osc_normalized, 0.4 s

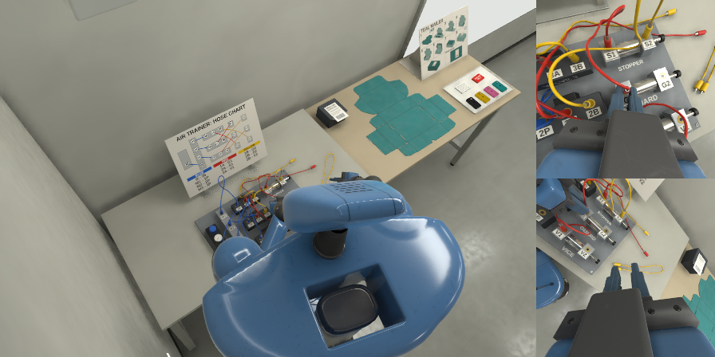R 432 -283 219, 60 30 -74, 79 -37 49, 22. L 486 -69 73, 61 -15 -78, -23 -97 1, 12. Base. Camera -262 286 1586, 49 -20 -85, -32 -95 4

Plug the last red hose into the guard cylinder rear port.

[0.000, 0.000, 0.000, 0.000, 0.000, 0.000, 0.54, 0.004, 0.001, 0.081, 0.000, 0.000, 0.000, 0.99, 0.000, 0.000, 0.000]
